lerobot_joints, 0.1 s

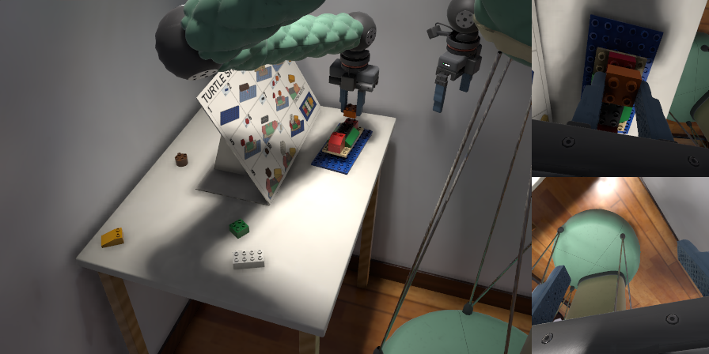R joints -30 15 -10 133 8 -101 18, 320 -225 852, 0 0 -100, -1 -100 0, 110. L joints 55 17 -104 98 51 -74 18, 519 -105 793, 0 0 -100, -96 -29 0, 30. Torso joints 928. Base. Camera -154 839 1548, 56 -52 -65, -71 -70 -5
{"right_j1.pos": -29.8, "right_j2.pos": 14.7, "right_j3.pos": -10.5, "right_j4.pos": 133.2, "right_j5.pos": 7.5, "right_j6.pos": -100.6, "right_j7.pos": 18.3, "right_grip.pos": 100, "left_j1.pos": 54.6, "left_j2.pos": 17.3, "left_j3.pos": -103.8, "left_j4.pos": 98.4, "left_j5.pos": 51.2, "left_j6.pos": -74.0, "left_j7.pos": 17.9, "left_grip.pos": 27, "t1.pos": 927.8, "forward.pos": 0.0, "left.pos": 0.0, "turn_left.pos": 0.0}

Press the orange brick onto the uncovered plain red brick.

{"right_j1.pos": -29.8, "right_j2.pos": 14.7, "right_j3.pos": -10.5, "right_j4.pos": 133.2, "right_j5.pos": 7.5, "right_j6.pos": -100.6, "right_j7.pos": 18.3, "right_grip.pos": 100, "left_j1.pos": 53.8, "left_j2.pos": 17.0, "left_j3.pos": -104.0, "left_j4.pos": 97.0, "left_j5.pos": 50.6, "left_j6.pos": -73.0, "left_j7.pos": 17.4, "left_grip.pos": 0, "t1.pos": 927.8, "forward.pos": 0.0, "left.pos": 0.0, "turn_left.pos": 0.0}
